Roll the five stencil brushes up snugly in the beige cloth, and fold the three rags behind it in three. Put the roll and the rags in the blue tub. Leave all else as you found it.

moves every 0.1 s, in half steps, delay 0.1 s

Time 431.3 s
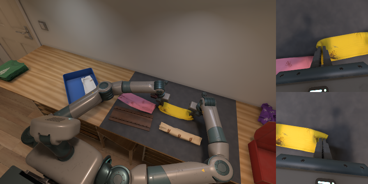C547 R606726402502595532592511462003e593673297 L554727426523595522589489456005e454673409

R494446497 L494444497
R492440497 L492440497
R492446497 L494446497
R494454499 L496456500
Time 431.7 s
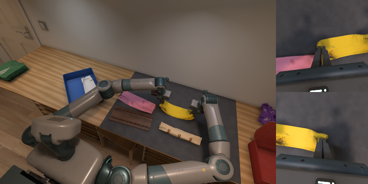C547 R606719402502595532592511462003e592671297 L554719425523595522589489456005e454668408

R496470500 L496472500
L496484498
hold
hold
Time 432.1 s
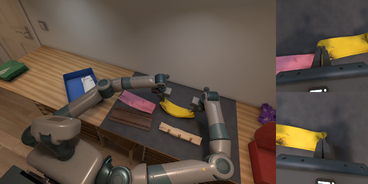C547 R605714402502595531592511462003e592669298 L554713425522595522589489456005e454665407

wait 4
L496498500
hold
hold
R486486500500502500500 L483486504500502500500
R475472503 L473474509
R461456508500504500500 L458458516500504500500
